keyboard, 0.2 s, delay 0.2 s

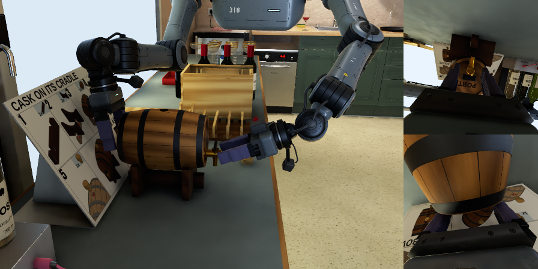R -207 346 861, 18 98 -11, -12 -9 -99, 92. L 56 365 828, -92 37 12, -13 0 -99, 50. Base. Camera 464, 0 36 93, 100 0 0

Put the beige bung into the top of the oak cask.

R> a9 r22 s11 k2 j3 L> d16 r4 w4 l1
